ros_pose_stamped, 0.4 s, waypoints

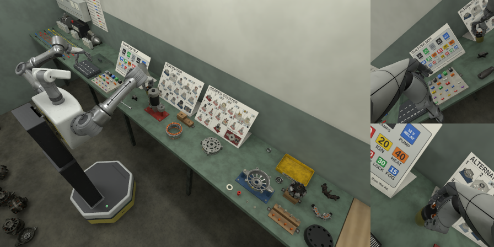R 720 48 104, 1 1 -100, 100 1 1, 38, tips 14 22 134, 26 76 135, 6 76 135, -11 47 60. L 432 457 305, 0 0 -100, -100 0 0, 104, tips 9 10 133, 25 -112 135, 6 -113 135, -11 -113 131. Base. Camera -121 -1107 1254, 50 43 -76, 67 -74 2
right_pose: {position: {x: 0.7205, y: 0.0480, z: 0.1044}, orientation: {x: 0.702, y: 0.712, z: 0.005, w: 0.001}}
right_gripper: {position: 0.0383}
right_thumb: {thumb_x: 0.0138, thumb_y: 0.0217, thumb_z: 0.1340}
right_index: {index_x: 0.0261, index_y: 0.0760, index_z: 0.1353}
right_middle: {middle_x: 0.0059, middle_y: 0.0764, middle_z: 0.1351}
right_ring: {ring_x: -0.0106, ring_y: 0.0466, ring_z: 0.0604}
left_pose: {position: {x: 0.4315, y: 0.4574, z: 0.3052}, orientation: {x: -0.707, y: 0.707, z: -0.001, w: 0.001}}
left_gripper: {position: 0.1037}
left_thumb: {thumb_x: 0.0088, thumb_y: 0.0099, thumb_z: 0.1331}
left_index: {index_x: 0.0249, index_y: -0.1125, index_z: 0.1348}
left_middle: {middle_x: 0.0065, middle_y: -0.1126, middle_z: 0.1353}
left_ring: {ring_x: -0.0114, ring_y: -0.1133, ring_z: 0.1313}
base: {forward: 0.0000, left: 0.0000, turn_left: 0.000}

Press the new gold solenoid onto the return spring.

right_pose: {position: {x: 0.7179, y: 0.0441, z: 0.0760}, orientation: {x: 0.718, y: 0.696, z: 0.000, w: 0.000}}
right_gripper: {position: 0.0232}
right_thumb: {thumb_x: 0.0169, thumb_y: 0.0637, thumb_z: 0.1190}
right_index: {index_x: 0.0235, index_y: 0.0533, index_z: 0.1284}
right_middle: {middle_x: 0.0054, middle_y: 0.0557, middle_z: 0.1270}
right_ring: {ring_x: -0.0106, ring_y: 0.0466, ring_z: 0.0605}
left_pose: {position: {x: 0.4320, y: 0.4575, z: 0.3050}, orientation: {x: -0.707, y: 0.707, z: -0.001, w: 0.001}}
